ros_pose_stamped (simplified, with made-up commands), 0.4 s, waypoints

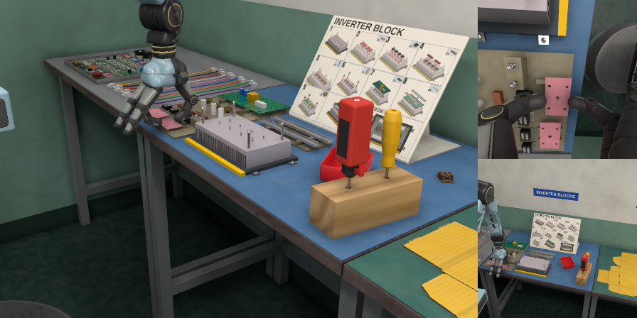R 575 -30 12, -1 -1 -100, -99 10 1, 35, tips 0 -31 158, 30 123 159, 0 28 160, -30 123 159. Base. Camera -87 -1140 457, 58 71 -40, 78 -63 0
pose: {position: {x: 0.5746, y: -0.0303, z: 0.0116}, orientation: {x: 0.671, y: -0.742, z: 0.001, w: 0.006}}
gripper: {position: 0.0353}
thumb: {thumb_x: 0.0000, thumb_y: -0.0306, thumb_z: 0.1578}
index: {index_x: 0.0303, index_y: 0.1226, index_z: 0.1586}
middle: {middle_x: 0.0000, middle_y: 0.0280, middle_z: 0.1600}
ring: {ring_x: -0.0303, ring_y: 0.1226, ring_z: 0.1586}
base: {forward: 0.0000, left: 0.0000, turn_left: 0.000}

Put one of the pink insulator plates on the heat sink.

pose: {position: {x: 0.5783, y: -0.0421, z: 0.0385}, orientation: {x: 0.671, y: -0.742, z: 0.001, w: 0.006}}
gripper: {position: 0.0207}
thumb: {thumb_x: 0.0000, thumb_y: -0.0282, thumb_z: 0.1565}
index: {index_x: 0.0303, index_y: 0.1133, index_z: 0.1655}
middle: {middle_x: 0.0000, middle_y: 0.0227, middle_z: 0.1577}
ring: {ring_x: -0.0303, ring_y: 0.1133, ring_z: 0.1660}
base: {forward: -0.0001, left: 0.0000, turn_left: 0.000}
